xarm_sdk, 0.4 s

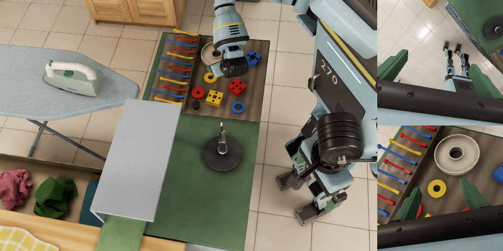R 346 -367 129, 3 -70 -71, -100 -5 0, 70. L 401 313 519, 0 0 -100, 0 -100 0, 110. Base. Camera 698 519 1323, -10 -49 -87, -93 37 -10
right.set_servo_cartesian([346.0, -367.0, 128.9, 179.7, -44.5, -86.9])
right.set_gripper_position(540)
left.set_servo_cartesian([401.1, 312.6, 519.1, 180.0, 0.0, 0.0])
left.set_gripper_position(850)
base.move(0.0, 0.0, 0.0)

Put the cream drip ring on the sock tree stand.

right.set_servo_cartesian([311.8, -457.3, 99.6, 179.7, -47.3, -118.6])
left.set_servo_cartesian([401.2, 312.4, 518.8, 180.0, 0.1, 0.0])
base.move(-0.1, 0.1, 0.0)
